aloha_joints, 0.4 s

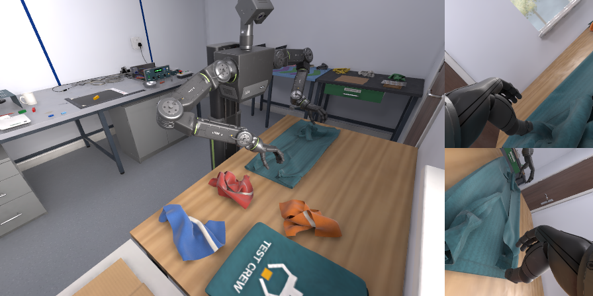R joints 28 76 -64 128 49 -20 -22, 397 -192 850, 44 5 -90, 24 96 17, 45, tips 12 11 104, 18 68 105, 3 68 105, -11 68 102, -23 70 92. L joints 10 90 -73 138 -55 -57 122, 360 295 873, 55 -4 -83, -83 8 -56, 46, tips 12 -10 104, 18 -69 105, 3 -69 105, -11 -69 102, -23 -71 92. Torso joints 726. Base. Camera 796 -844 1412, -63 56 -54, 68 73 -3
[0.180, 1.574, -1.280, 2.402, -0.967, -0.994, 2.129, 0.57, 0.012, -0.010, 0.104, 0.018, -0.069, 0.105, 0.003, -0.069, 0.105, -0.011, -0.069, 0.102, -0.023, -0.071, 0.092, 0.484, 1.329, -1.116, 2.236, 0.859, -0.342, -0.386, 0.55, 0.012, 0.011, 0.104, 0.018, 0.068, 0.105, 0.003, 0.068, 0.105, -0.011, 0.068, 0.102, -0.023, 0.070, 0.092, 0.726, 0.000, 0.000, 0.000]

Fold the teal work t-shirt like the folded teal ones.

[0.395, 1.508, -1.079, 2.307, -0.273, -0.602, 1.615, 0.67, 0.012, -0.006, 0.104, 0.018, -0.073, 0.105, 0.003, -0.073, 0.105, -0.011, -0.074, 0.102, -0.023, -0.075, 0.092, 0.600, 1.416, -1.098, 2.304, 1.192, -0.527, -0.393, 0.65, 0.012, 0.006, 0.104, 0.018, 0.072, 0.105, 0.003, 0.071, 0.105, -0.011, 0.073, 0.102, -0.023, 0.074, 0.092, 0.726, 0.000, 0.000, 0.000]
